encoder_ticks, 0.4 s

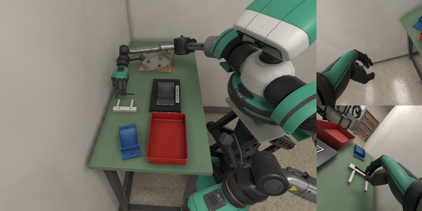R joints 60 61 -44 72 128 -72 -76, 569 -307 69, 15 39 -91, 30 86 41, 2, tips 15 39 124, 23 56 126, 7 55 126, -10 42 58, -22 41 53. L joints 50 89 -25 125 77 -74 37, 464 332 169, 0 1 -100, -100 1 0, 21, tips 15 -29 124, 24 -65 125, 6 -65 125, -10 -40 66, -22 -39 60. Torso joints 212. Base. Camera 591 440 695, -19 -68 -71, -96 28 -2
2728,2740,1551,2868,3503,1228,1187,2,15,39,124,23,56,126,7,55,126,-10,42,58,-22,41,53,2621,3065,1767,3473,2927,1211,2465,21,15,-29,124,24,-65,125,6,-65,125,-10,-40,66,-22,-39,60,212,0,0,2048

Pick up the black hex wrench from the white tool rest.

2795,2757,1544,2888,3502,1200,1251,0,16,45,123,23,52,124,6,51,124,-10,42,58,-21,41,53,2623,3065,1768,3473,2928,1209,2465,21,15,-29,124,24,-64,125,6,-65,125,-10,-40,66,-22,-39,60,211,0,0,2048
